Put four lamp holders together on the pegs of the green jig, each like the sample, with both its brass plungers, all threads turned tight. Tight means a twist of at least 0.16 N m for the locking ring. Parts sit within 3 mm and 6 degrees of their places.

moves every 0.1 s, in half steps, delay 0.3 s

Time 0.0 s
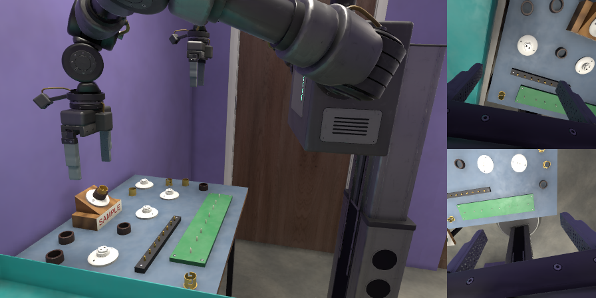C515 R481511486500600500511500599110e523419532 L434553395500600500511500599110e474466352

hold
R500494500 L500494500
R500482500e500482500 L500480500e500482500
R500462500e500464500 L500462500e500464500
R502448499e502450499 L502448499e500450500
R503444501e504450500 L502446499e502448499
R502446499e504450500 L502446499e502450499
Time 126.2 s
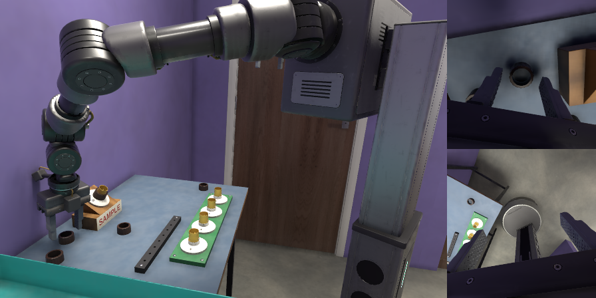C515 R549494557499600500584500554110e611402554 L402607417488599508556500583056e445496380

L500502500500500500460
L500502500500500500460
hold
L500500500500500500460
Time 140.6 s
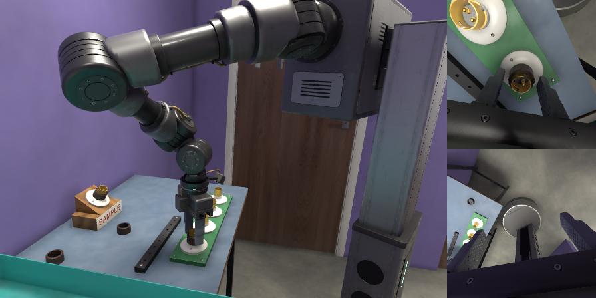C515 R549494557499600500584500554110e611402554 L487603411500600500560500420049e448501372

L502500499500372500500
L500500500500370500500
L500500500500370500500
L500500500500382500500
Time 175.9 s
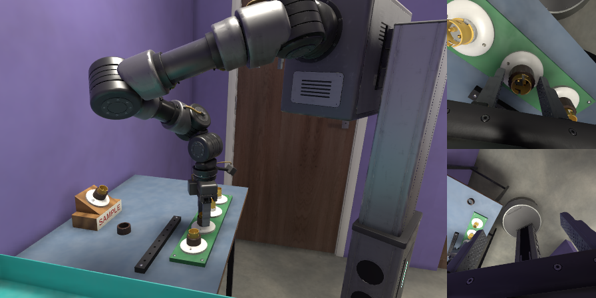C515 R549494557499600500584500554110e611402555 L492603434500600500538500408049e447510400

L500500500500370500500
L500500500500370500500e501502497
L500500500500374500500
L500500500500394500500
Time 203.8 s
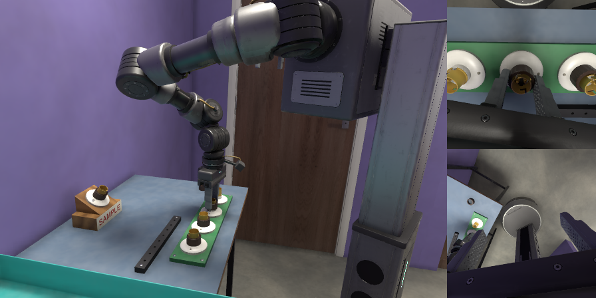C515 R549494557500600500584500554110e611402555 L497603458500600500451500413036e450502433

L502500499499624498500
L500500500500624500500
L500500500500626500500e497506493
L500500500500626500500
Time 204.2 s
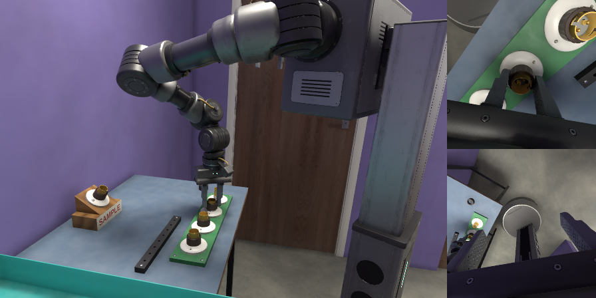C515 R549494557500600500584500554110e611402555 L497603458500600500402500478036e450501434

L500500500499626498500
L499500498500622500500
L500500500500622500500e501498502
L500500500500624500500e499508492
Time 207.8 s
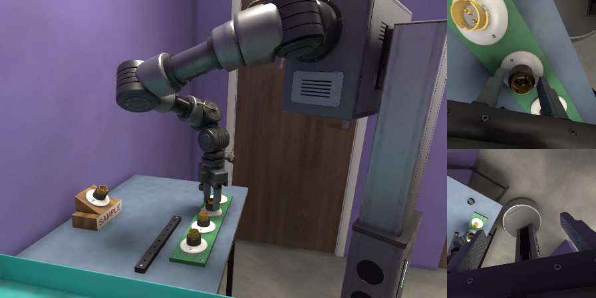C515 R549494557499600500584500554110e611402555 L497603458500600500562500421049e451510426

L500500500500374500500e500500500
L500500500500396500500
L500498500500422500500
L500500500500456500500
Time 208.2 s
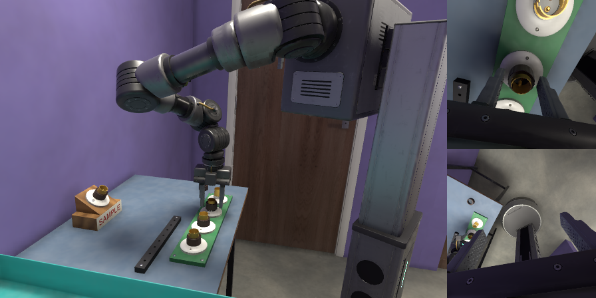C515 R549494557500600500584500554110e611402555 L497603458500600500600500498049e451510426

L499500498
hold
hold
L500500500500500500460
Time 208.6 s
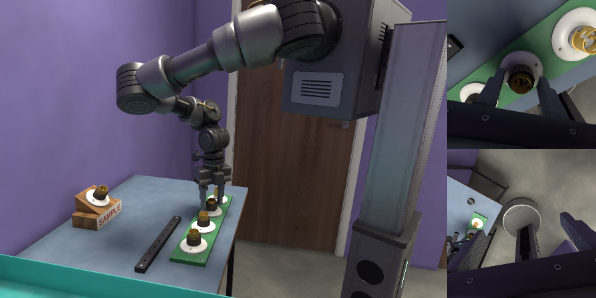C515 R549494557499600500584500554110e611402555 L497603458500600500585500552049e451512425

L500500500500500500460
L500500500500500500460
L502500499500500500462
hold
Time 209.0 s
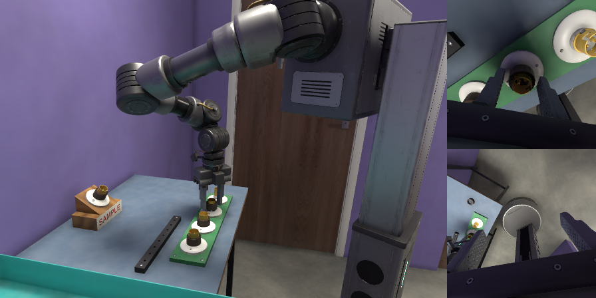C515 R549494557499600500584500554110e611402555 L497603458500600500585500553045e451512425

hold
L500500500500514500500
L500500500500536500500
L500500500500568500500
L500500500499600498500e500488509
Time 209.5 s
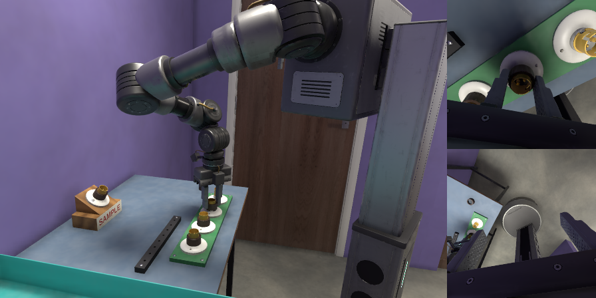C515 R549494557499600500584500554110e611402555 L497603458500600500585500553036e451512425

L500500500499620498500
L500500500500628500500
L502500499500630500500e498488512
L502500499500630500500
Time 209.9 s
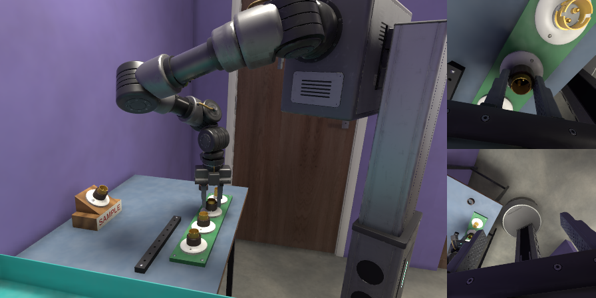C515 R549494557499600500584500554110e611402555 L497603458500600500600500504036e451511426

L500500500500630500500
L500500500500630500500e499484513
L502500499500630500500
L502500499500632500500
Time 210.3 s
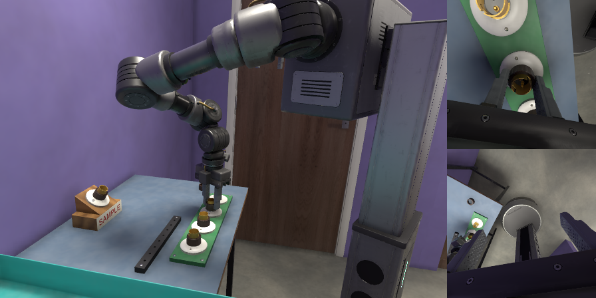C515 R549494557500600500584500554110e611402555 L497603458500600500567500426036e450508428

L500500500499630498500
L500500500500628500500e500484515
L500500500500628500500
L502500499500630500500
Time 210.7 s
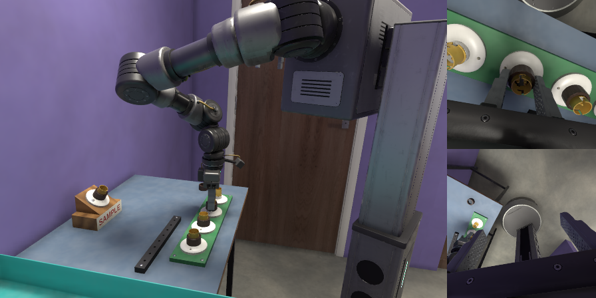C515 R549494557499600500584500554110e611402555 L497603458500600500485500401036e450506430

L500500500500630500500
L500500500500630500500e502486514
L500500500500630500500
L500500500500628500500e500500500
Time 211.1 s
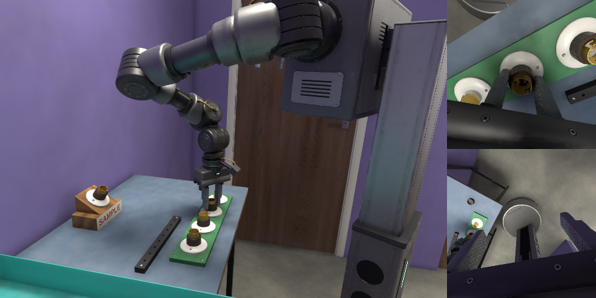C515 R549494557499600500584500554110e611402555 L497603458500600500415500447036e450503432

L500500500500630500500
L500500500500630500500
L500500500500630500500
L500500500500630500500e499506494
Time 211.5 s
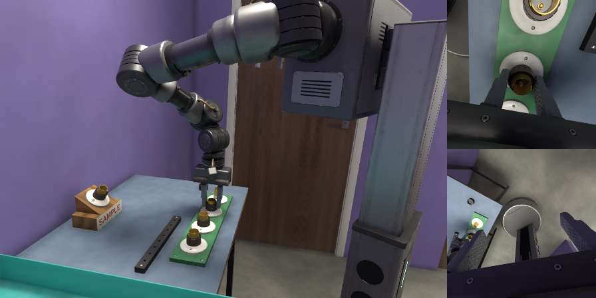C515 R549494557499600500584500554110e611402555 L497603458500600500405500532036e450501434

L500500500500630500500
L500500500500628500500
L499500498500608500500
L500500500500570500500
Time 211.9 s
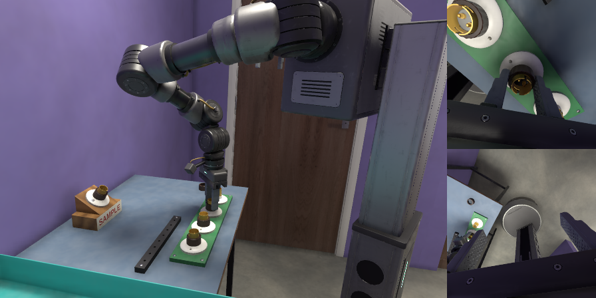C515 R549494557499600500584500554110e611402555 L497603458500600500464500593036e450501434

L500498500500538500500
L500498500500524500500
L500500500500522500500
L500500500500520500500
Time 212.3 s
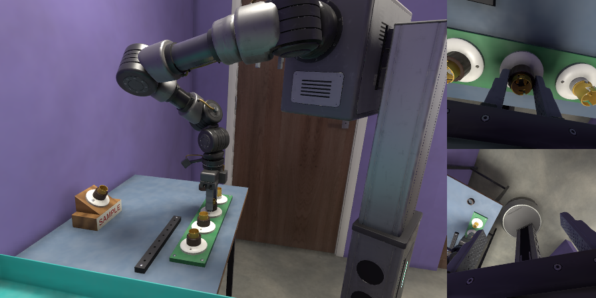C515 R549494557499600500584500554110e611402555 L497604458500600500526500597036e450500434

L500500500500516500513
L500498500500510500500
hold
hold
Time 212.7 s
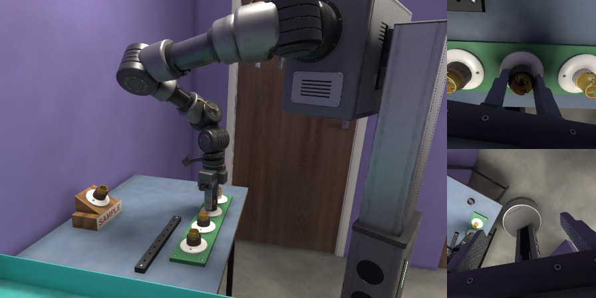C515 R549494557499600500584500554110e611402555 L497603458500600500539500592036e450500435

L502500499500486500500
L502500499500462500500
L500500500500430500500
L500500500500400500500e499508492
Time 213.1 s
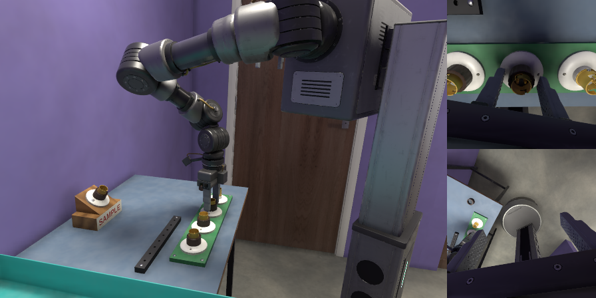C515 R549494557499600500584500554110e611402555 L497603458500600500542500591049e450500435

L500502500500380500500
L500500500500372500500
L499500498500370500500
L500500500500370500500
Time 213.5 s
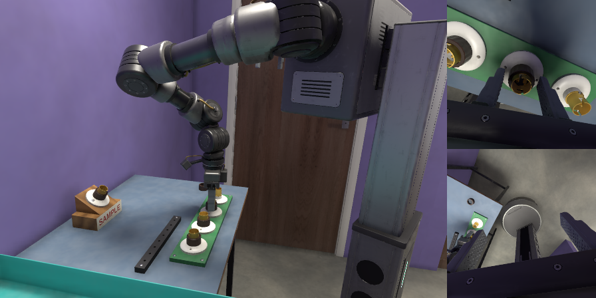C515 R549494557499600500584500554110e611402555 L497603458500600500491500600049e450501434

L502500499500370500500e501510493
L500500500500370500500
L500500500498372501500
L500500500498370501500
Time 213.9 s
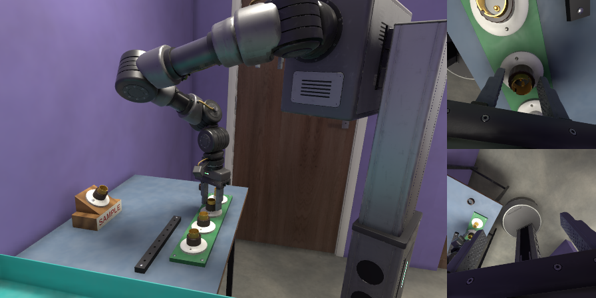C515 R549494557499600500584500554110e611402555 L497603458500600500418500557049e450504431

L500500500500370500500
L500500500501370502500e500512489
L501500497500370500500
L502500499500370500500
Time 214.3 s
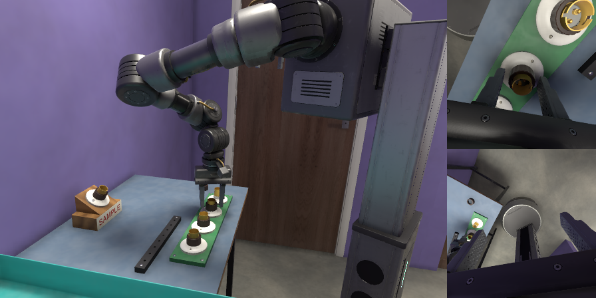C515 R549494557499600500584500554110e611402555 L497603458500600500404500473049e450507429

L500500500500370500500e502512490
L498500501498370501500
L500500500498370501500
L500500500500370500500
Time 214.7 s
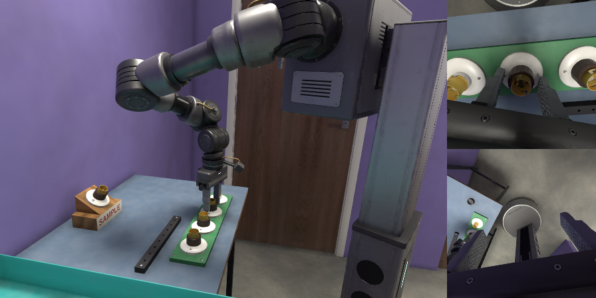C515 R549494557499600500584500554110e611402555 L497603458501600500460500408049e451509426

L500500500501372502500e501496506
L500500500500370500500e498486512
L501500502500370500500
L500500500500368500500
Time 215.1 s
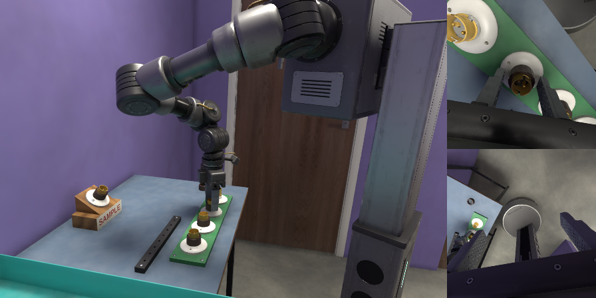C515 R549494557499600500584500554110e611402555 L497603458500600500546500411049e451512424

L501500497498370501500e502512495
L502500499500370500500e499492507
L502500499500384500500
L500498500500406500500e499494503
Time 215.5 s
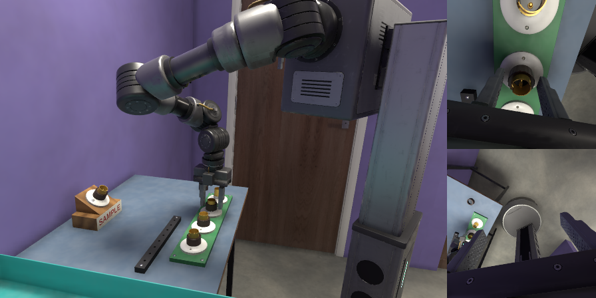C515 R549494557499600500584500554110e611402555 L497603458500600500598500478049e451512425

L500500500500440500500
L500500500500470500500
hold
hold
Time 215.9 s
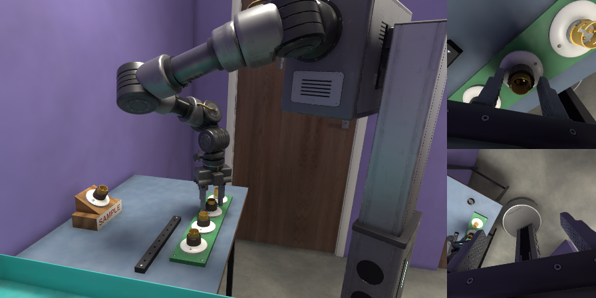C515 R549494557499600500584500554110e611402555 L497603458500600500587500549049e451511426

hold
L500498500500500500460
L500498500500500500460
L500500500500500500460
L500500500500500500461
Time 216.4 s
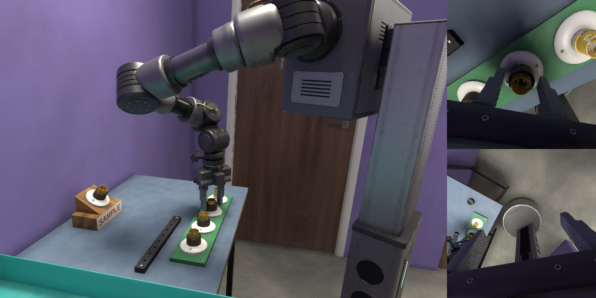C515 R549494557499600500584500554110e611402555 L497604458500600500584500555049e451511425

L500500500500504500500
L500500500500524500500
L500500500500552500500
L500500500500586500500
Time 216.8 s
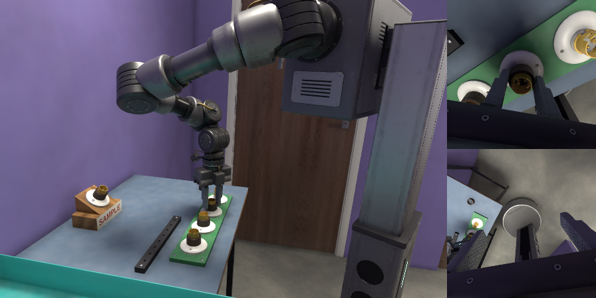C515 R549494557499600500584500554110e611402555 L497603458500600500584500555037e451511425

L500500500500612500500e498486512
L500500500500626500500
L500500500500630500500
L500500500500630500500e498486512
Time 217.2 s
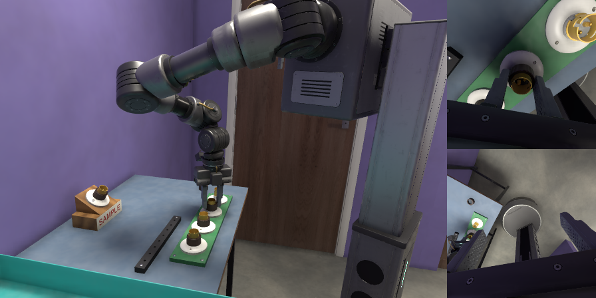C515 R549494557499600500584500554110e611402555 L497603458500600500596500526036e451511426

L502500499500630500500
L502500499500632500500
L502500499500630500500e499486513
L502500499499630498500
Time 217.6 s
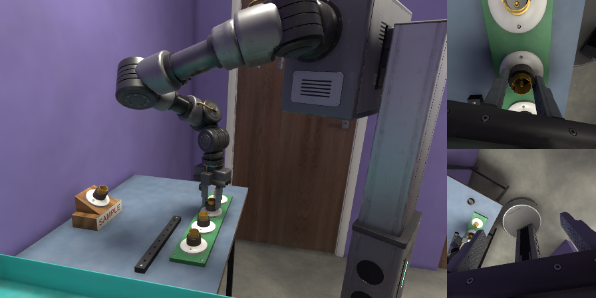C515 R549494557500600500584500554110e611402555 L497603458500600500583500444036e450508428

L502500499500630500500
L502500499500630500500
L502500499500632500500e499484513
L502500499499632498500
